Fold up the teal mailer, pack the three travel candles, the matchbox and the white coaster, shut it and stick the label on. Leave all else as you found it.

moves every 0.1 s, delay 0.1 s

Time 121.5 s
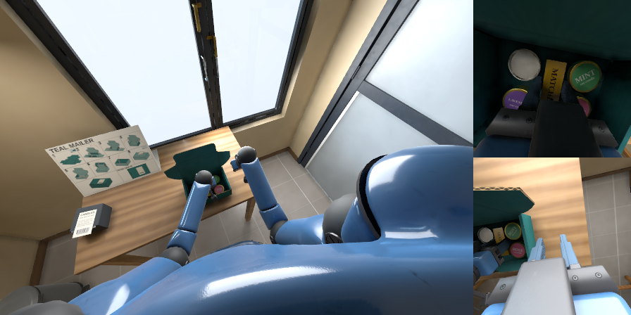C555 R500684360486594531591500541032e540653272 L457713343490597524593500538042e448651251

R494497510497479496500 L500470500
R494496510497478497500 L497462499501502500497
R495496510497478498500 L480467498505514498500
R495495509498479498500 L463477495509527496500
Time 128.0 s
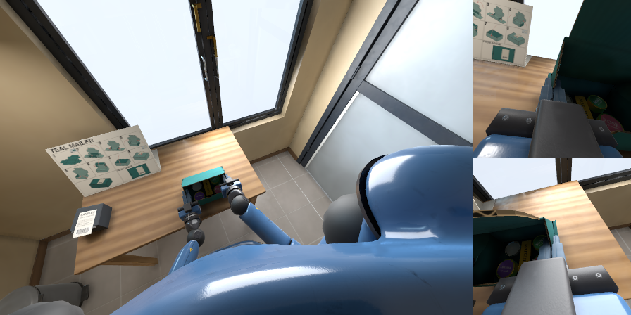C555 R483686348468548581593500537007e560652245 L433690329463507592593500537006e437651204

hold
L500500500
R505495495
R515485482
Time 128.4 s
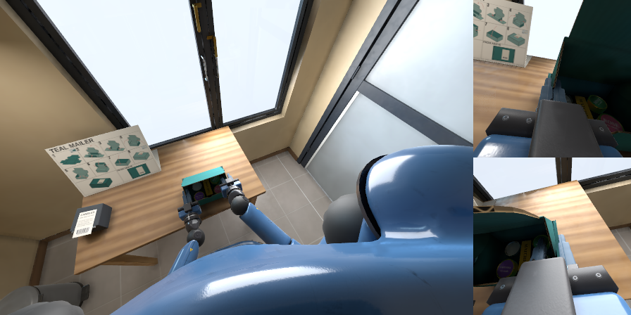C555 R483686348468549581593500537026e560652245 L433689329463507592593500538006e437651204

R524478481500498497507
R528476495499494489500
R527474507498491483500
R519470513499487479500
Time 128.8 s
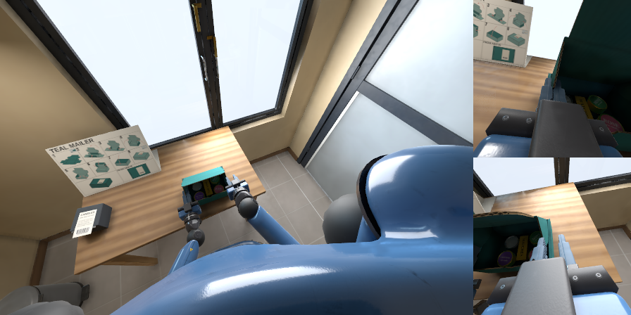C555 R492677342468552579591493541030e566649238 L433689329462507592593500538006e437651205

R510466515500483476505
R498462514501480474500
R489461512501478473500
R483464510501478472500
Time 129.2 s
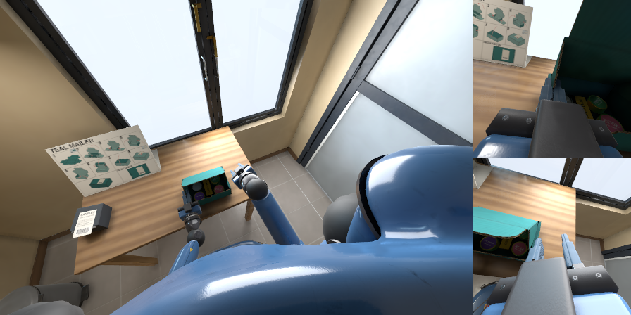C555 R497662348469563571570465561038e556652243 L433689329462507592593500538006e437651205

R478469506502478473504
R467481498501478476500
R457494491501479479505
R452501487501479481500
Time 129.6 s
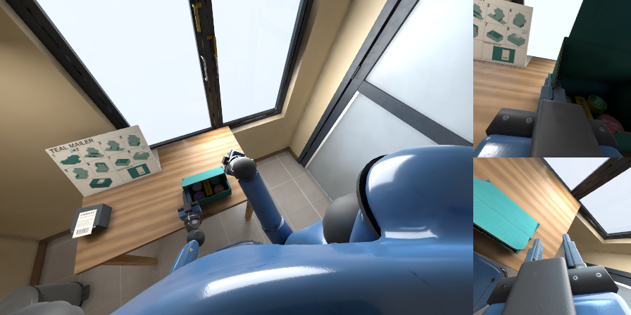C555 R486649350474573563527443578042e542654263 L433689329462507592593500538006e437651204

R451502486500479482504
R450503486500479482500
R453503486500480483500
R472502491500487490500
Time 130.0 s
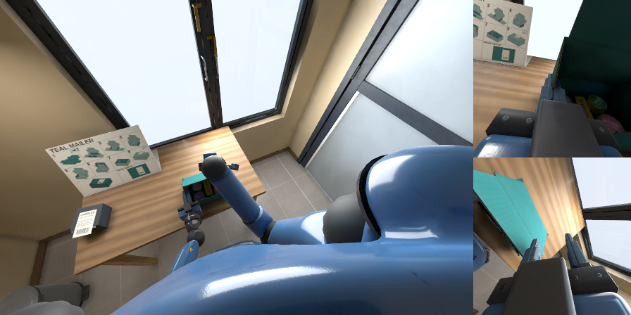C555 R464650344477580556483441579051e528651272 L433689329462507592593500538006e437651204

R491500497
R500500500500500500500
hold
hold
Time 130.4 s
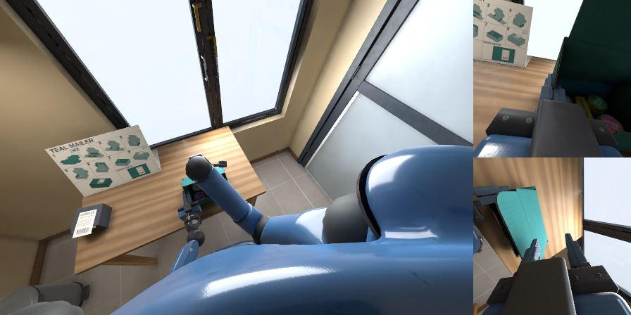C555 R457651342479582553469443576051e523650274 L433689329462507592593500538006e437651205

R504506493499501500500
R507513486498502500500
R506514486497501499500
R505512487496500498500
